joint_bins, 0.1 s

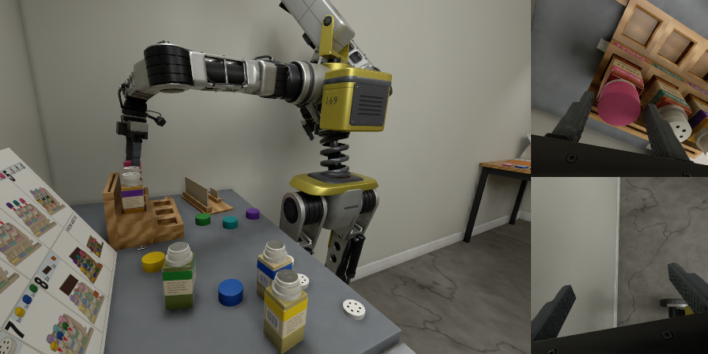R joints 142 -8 -132 135 -60 67 1, 255 -164 252, 12 -64 -76, -98 -19 0, 110. L joints 97 112 -103 103 78 -85 -83, 232 596 191, -3 13 -99, -97 -25 0, 59. Torso joints 490. Base. Camera -609 572 344, 86 -45 -25, -46 -89 4

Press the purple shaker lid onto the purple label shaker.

128 128 128 128 128 128 128 255 128 131 127 136 133 128 121 154 128 128 128 128
